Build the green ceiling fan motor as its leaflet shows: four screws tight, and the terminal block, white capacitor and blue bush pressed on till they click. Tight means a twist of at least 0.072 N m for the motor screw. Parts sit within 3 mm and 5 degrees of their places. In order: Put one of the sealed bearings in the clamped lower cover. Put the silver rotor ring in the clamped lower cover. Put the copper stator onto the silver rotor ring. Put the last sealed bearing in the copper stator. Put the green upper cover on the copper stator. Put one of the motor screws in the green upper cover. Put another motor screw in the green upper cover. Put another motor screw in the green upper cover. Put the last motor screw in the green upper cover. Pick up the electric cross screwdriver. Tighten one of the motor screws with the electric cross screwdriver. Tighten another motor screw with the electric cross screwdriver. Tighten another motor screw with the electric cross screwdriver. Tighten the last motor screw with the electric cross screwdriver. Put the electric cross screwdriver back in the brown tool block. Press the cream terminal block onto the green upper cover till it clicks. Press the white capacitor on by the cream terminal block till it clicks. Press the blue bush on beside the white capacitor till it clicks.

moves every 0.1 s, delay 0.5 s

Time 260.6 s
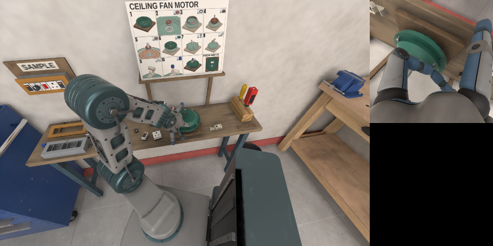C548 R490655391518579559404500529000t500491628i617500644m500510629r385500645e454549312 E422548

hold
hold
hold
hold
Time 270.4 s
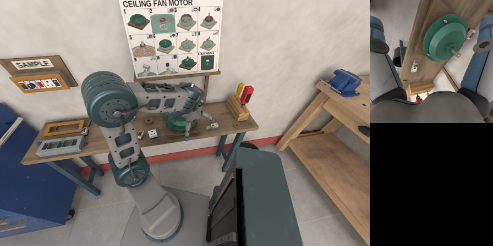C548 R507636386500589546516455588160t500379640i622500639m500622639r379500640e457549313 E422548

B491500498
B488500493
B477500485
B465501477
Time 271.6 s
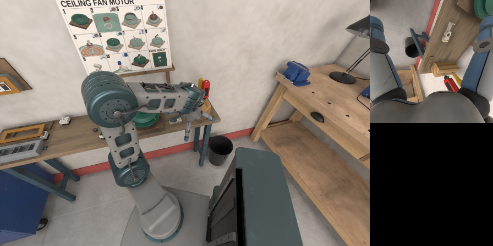C548 R507636386500589546516455588160t500379640i622500639m500622639r379500640e456549313 E422548

B451502470
B459501475
B470501484
R498499500 B482501490
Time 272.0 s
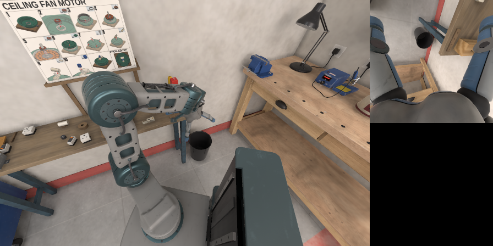C548 R507636385500589546517455588160t500379640i622500639m500622639r379500640e456549313 E422548

R497500501 B493500496
hold
hold
hold
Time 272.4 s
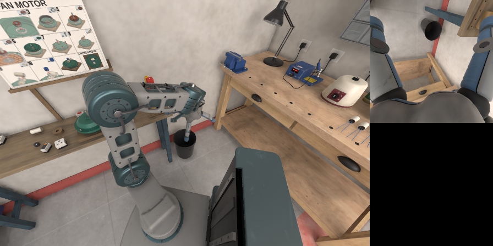C548 R507636385499589546516455588160t500379640i622500639m500622639r379500640e457549313 E422548

R499500501t500501501i499500501m500498501r501500501 B500500500
R491499506503500502500t500513509i487500509m500486509r513500509
R483497513507501505500t500513508
R473496520512502508500m500487508r512500507
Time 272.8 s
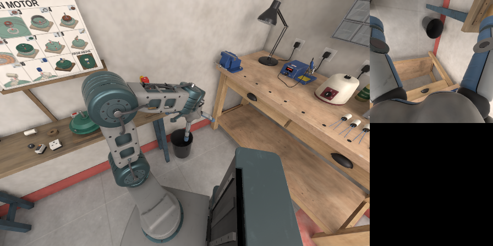C548 R507636386499589546516455588160t500379640i622500639m500622639r379500640e460549313 E422548

R466495526515502510500t500508505i493500504m500490507r508500505
R462495528516502511500t500512508i488500507m500488508r514500509
R462496529516502512500i484500509m500489507
R462496530516502512500t500512506m500488506r512500507
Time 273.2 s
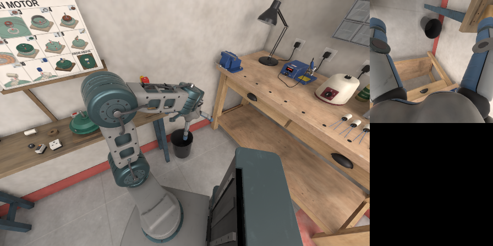C548 R505636387498588548518453586160t500385645i616500644m500615643r384500644e459549313 E422548

R461497530517502512500t500512503i488500504m500489503r513500503
R461498529517502511500t500511502i490500502m500490502r513500502
R461499529517502511500t500513501i486500501m500486501r513500501
R461499530517502511500t500512500i487500500m500487500r512500500
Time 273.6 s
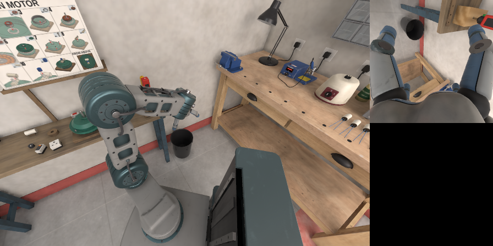C548 R491633399488575565528440575160t500399653i604500651m500602653r398500653e459549312 E422548

R461500530517502512500t500511500i488500500m500488500r511500500
R461501529516502512500t500511500i489500500m500488500r510500500
R461501529516502511500t500511500i488500500m500488500r511500500
R461502530517502511500t500511500i488500500m500488500r511500500
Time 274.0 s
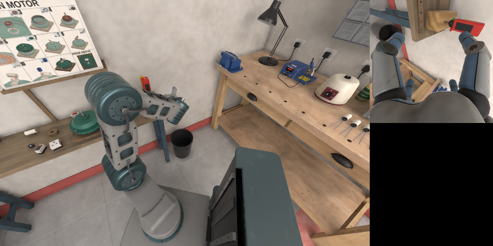C548 R475632411480556580541430559156t500413658i589500657m500588657r414500658e461550315 E422548

R463503529516502510500t500511500i488500500m500488500r511500500
R469503524513502509500t500510500i488500500m500489500r511500500
R475502518511502507500t500504500i495500500m500495500r504500500
R483502511508501505500t500503500i495500500m500495500r504500500
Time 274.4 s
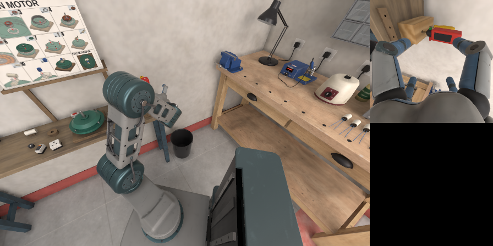C548 R458631424475533591554427541126t500428658i574500658m500573658r426500658e465555326 E422548

R490502507505501503500t500502500i497500500m500496500r503500500
R495500503t500511498i484500498m500484498r516500498
R498500501t500503499i495500499m500495499r505500499
Rt500498500i502500500m500502500r499500500
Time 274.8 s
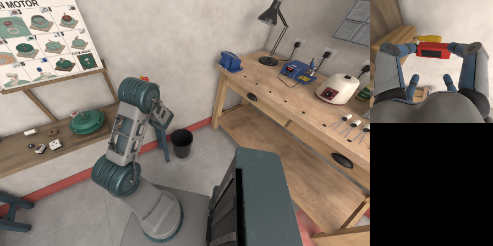C548 R444631435475510596565428525099t500442658i560500658m500560658r439500658e466567341 E422548

hold
hold
hold
hold
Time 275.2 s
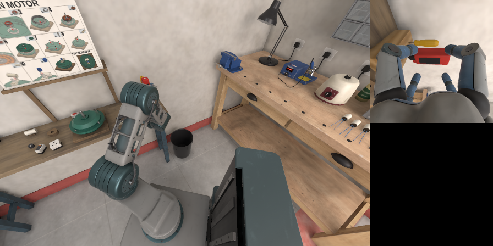C548 R440632438476503597568429520084t500448657i551500657m500551657r448500657e464574346 E422548

Rm500501500
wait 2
R498500510
R496500521
R495501526
R495501524
R495500518
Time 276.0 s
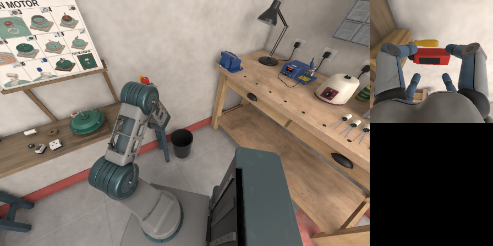C548 R440632438476503597568429520093t500444657i556500657m500556657r443500658e464574347 E422548

R497500512
R499500505
R500499501500500500500
hold
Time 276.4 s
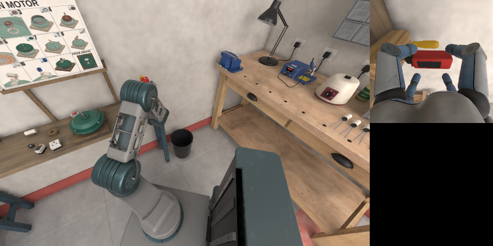C548 R439632445475503597568429520093t500444657i556500657m500556657r443500658e462574350 E422548

R500500500
hold
Rt500512500i488500500m500488500r512500500
hold
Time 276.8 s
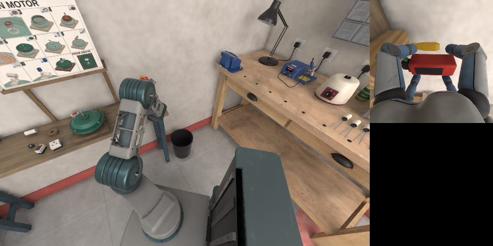C548 R438632450475503597568429520093t500444657i556500657m500556657r443500658e460574353 E422548

Rt500512500i488500500m500488500r512500500
Rt500512500i488500500m500488500r513500500
Rt500512500i488500500m500488500r513500500
Ri499500500m500492500r500500499
Rt500511496i481500494m500482494r520500493
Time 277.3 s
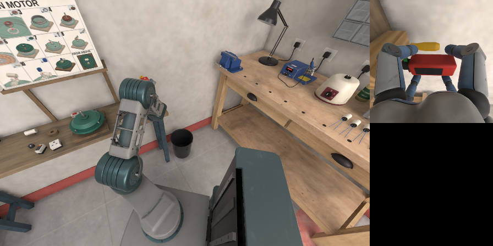C548 R438632451475503597568429520083t500449658i552500658m500551657r448500658e460574353 E422548

Rt500523489i463500483m500464483r538500482
Rt500532483i452500472m500452472r550500472
Ri453500474m500454474r548500474
hold
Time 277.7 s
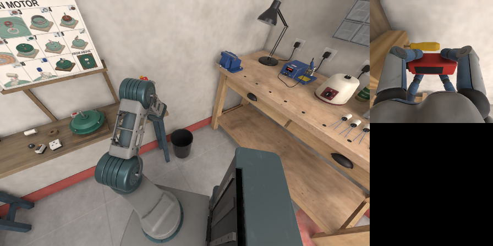C548 R438632451475503597568429520063t500460659i542500659m500542658r457500659e460574353 E422548

Rt500530486
hold
hold
R500489499
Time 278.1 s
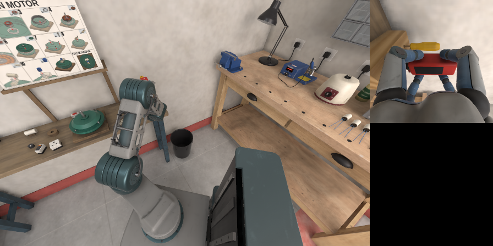C548 R438632451475503597568429520057t500462656i539500657m500539657r460500657e460574353 E422548

R500477499
R500466499
R501464499
R501466499
R500471499
R500480500
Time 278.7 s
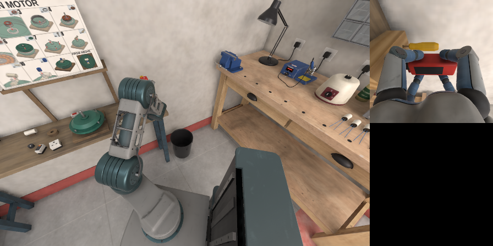C548 R438630450475503597568429520057t500462656i539500657m500539657r460500657e460573352 E422548

R500487500
R501493500
hold
hold
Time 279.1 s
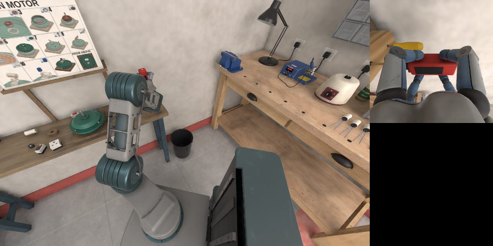C548 R438616450475503597568429520057t500462656i539500657m500539657r460500657e457563344 E422548

R500499500
hold
hold
hold
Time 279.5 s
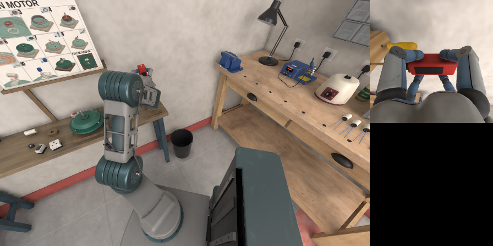C548 R438611451475504597568429520057t500462656i539500657m500539657r460500657e455560339 E422548

R490499493
R478500485
R464500476
R458500470
R456499465
R456499462
R457500461
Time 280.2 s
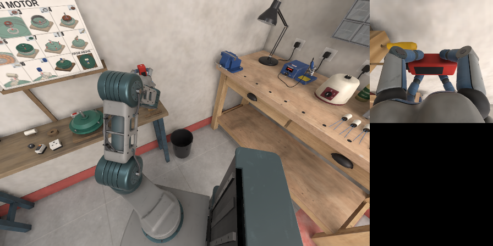C548 R436611450475503597568429520057t500462656i539500657m500539657r460500657e454559338 E422548

R457500461
R457500461
R457499461
R457499461
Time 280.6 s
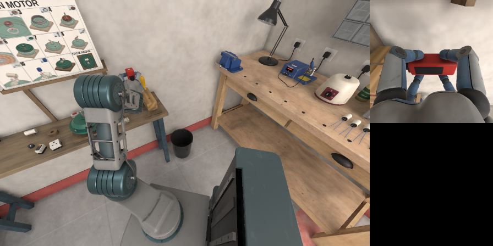C548 R420612438475503597568429520057t500462656i539500657m500539657r460500657e444557328 E422548

R457498460
R459498461
R460499463
R466499469
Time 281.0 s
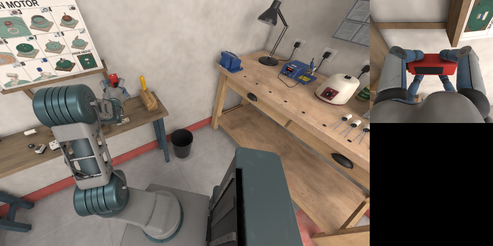C548 R403612422475503597568429520057t500462656i539500657m500539657r460500657e431556313 E422548

R474499476
R483499485
R489500491
R495499495t500529486m499455473
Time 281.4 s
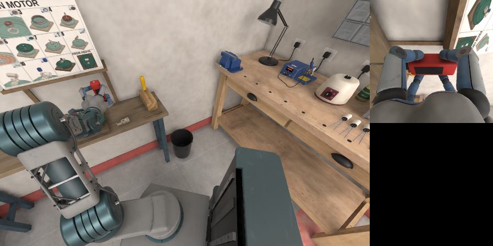C548 R385612406475503597568429520057t500462656i539500657m500539657r460500657e420558298 E422548

R499499498
hold
hold
hold
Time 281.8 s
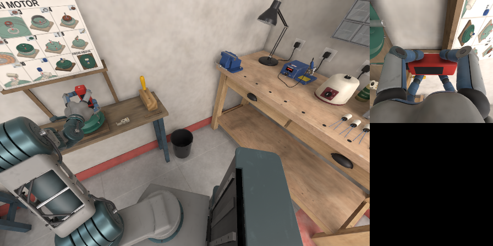C548 R374612396475504597568429520057t500462656i539500657m500539657r460500657e413561290 E422548

hold
hold
R498503501
R496505501
R496505502
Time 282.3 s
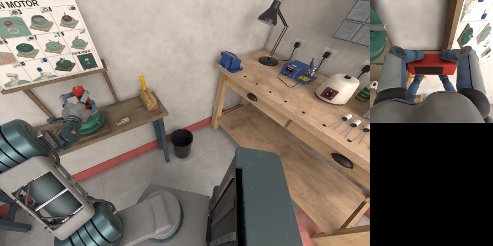C548 R372612395475503597568429520057t500462656i539500657m500539657r460500657e413562289 E422548

R498503501
hold
hold
hold
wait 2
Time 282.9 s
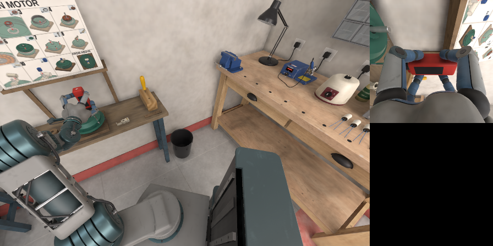C548 R371614395475503597568429520057t500462656i539500657m500539657r460500657e411563290 E422548

hold
R500499500
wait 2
R500500500
R499503500
R498504501t500529487i454500474m499455473r546500476
R498505501
R499505501
R500504500
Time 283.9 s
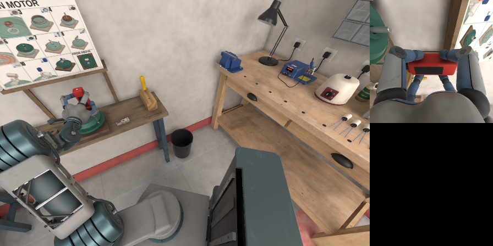C548 R371614395475503597568429520057t500462656i539500657m500539657r460500657e411563291 E422548

R500503500
R500502501
R500502501
R501503501
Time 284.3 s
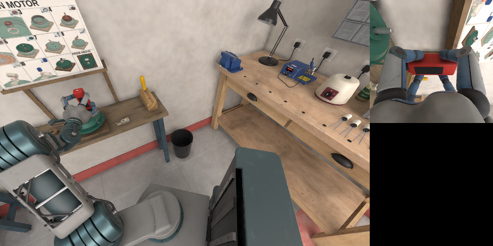C548 R370616396475503597568429520057t500462656i539500657m500539657r460500657e410565292 E422548

R500499500
R500499500
hold
hold
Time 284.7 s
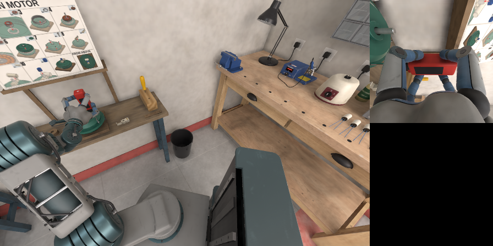C548 R370617396475503597568429520057t500462656i539500657m500539657r460500657e409566292 E422548

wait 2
R501500499
R502500498
R502499498
R502499499
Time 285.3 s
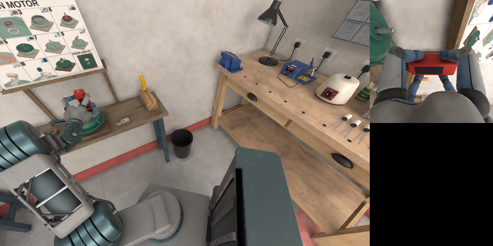C548 R370617396475503597568429520057t500462656i539500657m500539657r460500657e409566292 E422548

hold
hold
hold
R500501500
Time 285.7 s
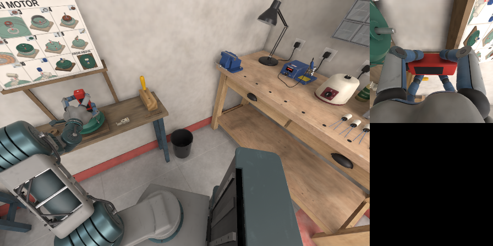C548 R370617396475503597568430520057t500462656i539500657m500539657r460500657e409566292 E422548

R500503500
R500505500
R501505500
R501506500m499454472
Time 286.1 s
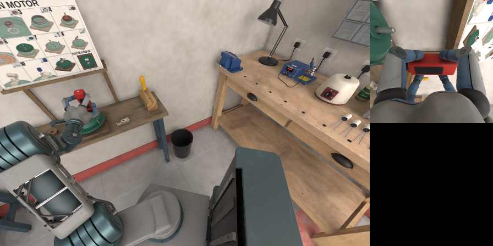C548 R371617395475503597568430520057t500462656i539500657m500539657r460500657e409565292 E422548

R501506500499500499500
hold
R500504501
R500505500
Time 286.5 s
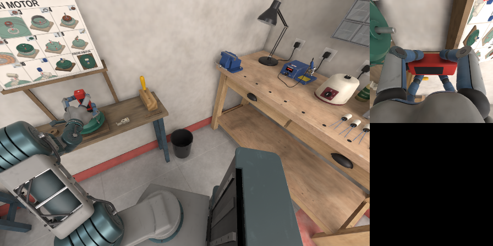C548 R371617395475503597568430519057t500462656i539500657m500539657r460500657e409566292 E422548

R500505500
hold
R500506501
hold
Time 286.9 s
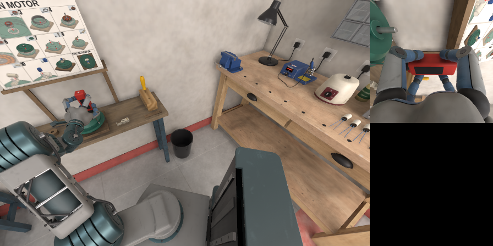C548 R371618395475503597568430520057t500462656i539500657m500539657r460500657e409566292 E422548

hold
hold
hold
hold
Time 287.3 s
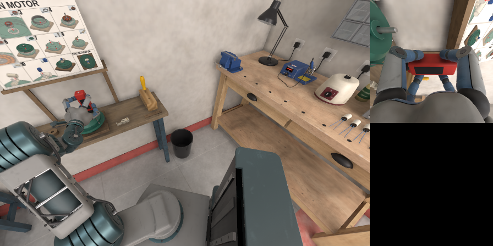C548 R371618395475503597568430520057t500462656i539500657m500539657r460500657e408566293 E422548

hold
hold
hold
R500506500
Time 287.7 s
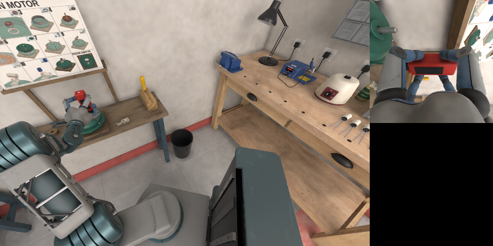C548 R371618395475503597568430520057t500462656i539500657m500539657r460500657e408566293 E422548

hold
hold
hold
hold
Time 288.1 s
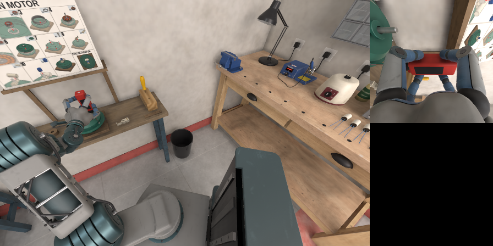C548 R371618395475503597568430520057t500462656i539500657m500539657r460500657e408566293 E422548

hold
hold
R500506501
hold
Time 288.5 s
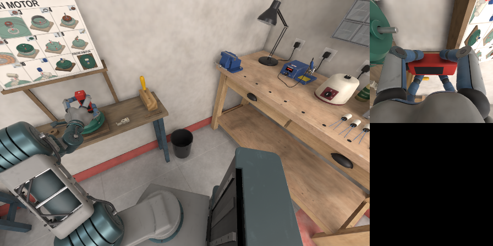C548 R371619395475503597568430520057t500462656i539500657m500539657r460500657e408567293 E422548

hold
hold
hold
R500506500
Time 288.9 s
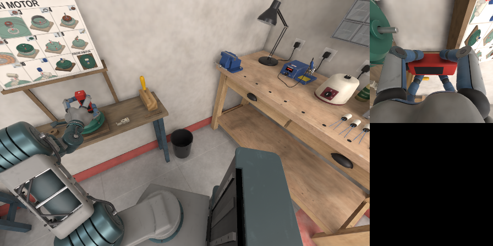C548 R371619395475503597568430520057t500462656i539500657m500539657r460500657e408567293 E422548

hold
hold
R500506501
hold
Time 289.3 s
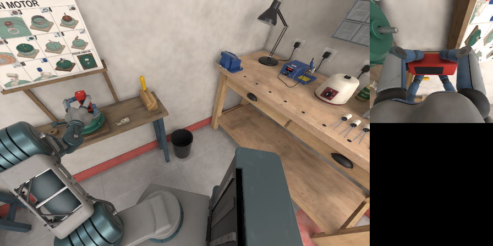C548 R371619395475503597568430520057t500462656i539500657m500539657r460500657e408567293 E422548

hold
hold
R500506501
hold
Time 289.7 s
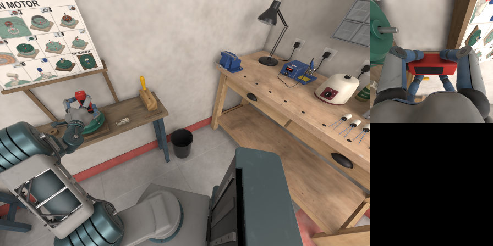C548 R371619395475503597568430520057t500462656i539500657m500539657r460500657e408567293 E422548

R500506500
hold
Rt500528488i454500473r545500477
hold
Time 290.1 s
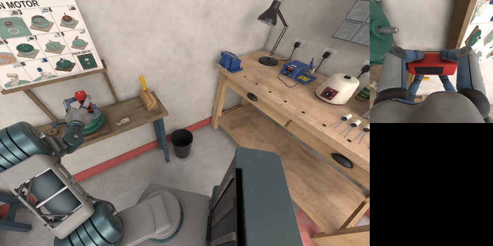C548 R371619395475503597568430520057t500462656i539500657m500539657r460500657e408567293 E422548

hold
hold
R500507501
hold
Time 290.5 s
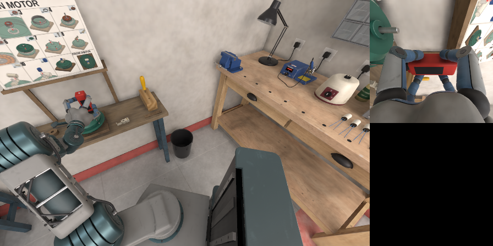C548 R371619395475503597568430520057t500462656i539500657m500539657r460500657e408567293 E422548

hold
hold
R500506500
hold
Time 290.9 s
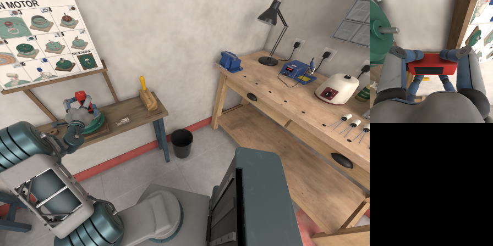C548 R371619395474503597568430520057t500462656i539500657m500539657r460500657e408567293 E422548

hold
hold
hold
hold
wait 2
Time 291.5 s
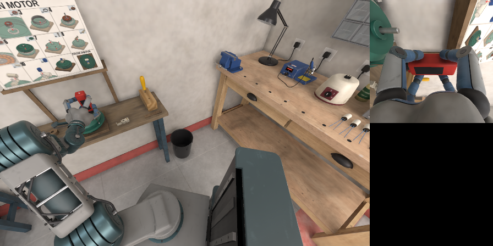C548 R371619395474503596568430521057t500462656i539500657m500539657r460500657e408566293 E422548

Rm499453471
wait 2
R500503501499499499500
R501501501499496499500
R501499501
R501498501500499500500
R500496500
R501494500
